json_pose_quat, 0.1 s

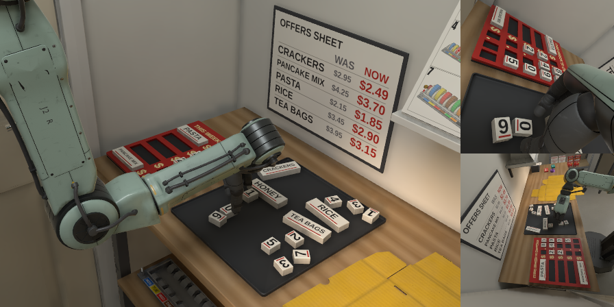R 463 192 56, 1 3 -100, 14 99 3, 24, tips 19 26 149, 19 86 150, 8 52 89, -13 48 80. Camera 100 -685 775, 32 78 -53, 93 -36 2
{"arm": {"position": [0.463, 0.192, 0.056], "rotation": [0.003, 0.068, 0.998, 0.016], "gripper": 0.024, "thumb": [0.019, 0.026, 0.149], "index": [0.019, 0.086, 0.150], "middle": [0.008, 0.052, 0.089], "ring": [-0.013, 0.048, 0.080]}}

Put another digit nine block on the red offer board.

{"arm": {"position": [0.459, 0.188, 0.056], "rotation": [0.000, -0.027, 1.000, 0.012], "index": [0.019, 0.085, 0.150]}}
